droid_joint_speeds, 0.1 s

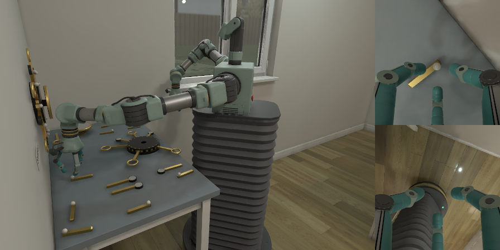R joints -51 131 20 107 -88 56 -13, 444 -383 923, 0 0 -100, -83 -56 0, 48, tips 0 -32 146, 28 16 146, -27 16 146. L joints 80 44 -84 48 -129 97 5, 620 474 891, 7 7 -100, 86 49 10, 41, tips 0 29 146, 25 -15 147, -25 -14 146. Torso joints 381. Base. Camera -54 1166 1404, 24 -91 -35, -97 -26 1

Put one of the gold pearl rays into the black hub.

[0.00, 0.00, 0.00, 0.00, 0.00, 0.00, 0.00, 0.67, 0.000, 0.000, 0.000, 0.000, 0.000, 0.000, 0.000, 0.000, 0.000, -0.01, -0.02, 0.00, -0.05, 0.01, -0.02, -0.02, 0.71, 0.000, 0.000, 0.000, 0.000, 0.000, 0.000, 0.000, 0.000, 0.000, 0.000, 0.000, 0.000, 0.00]
